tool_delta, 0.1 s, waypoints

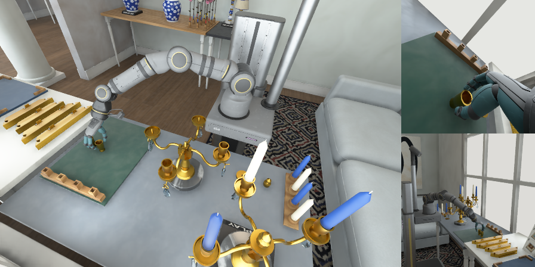R -389 612 537, 0 100 0, -57 0 -82, 39, tips 12 14 104, 20 65 105, 5 65 105. Base. Camera 656, 5 70 71, 100 -7 0

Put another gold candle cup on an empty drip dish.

R499500500499499500498t501503500i500498500m500498500 B500500500
